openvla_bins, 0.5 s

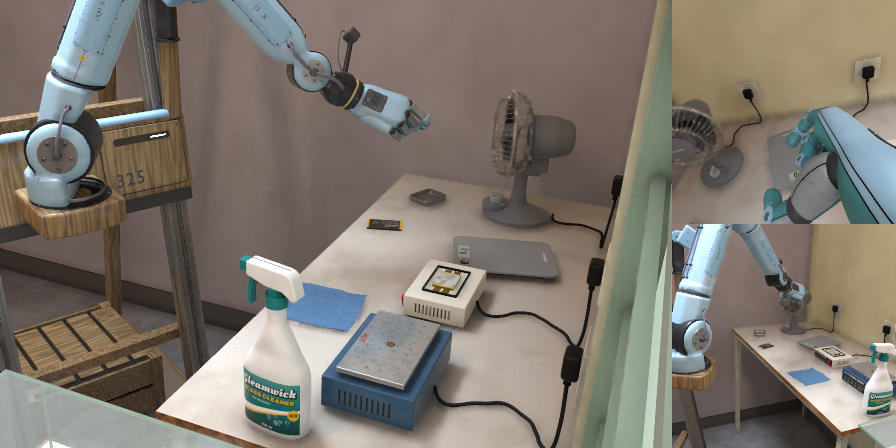R 143 -195 1470, 46 34 82, 80 24 -55, 34, tips 16 12 113, 16 80 111, 6 44 75, -10 40 66, -21 39 60. Camera 692, 3 -91 -40

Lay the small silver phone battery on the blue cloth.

148 209 90 74 100 153 66 127 130 127 128 127 128 128 128 127 128 127 128 129 128 128
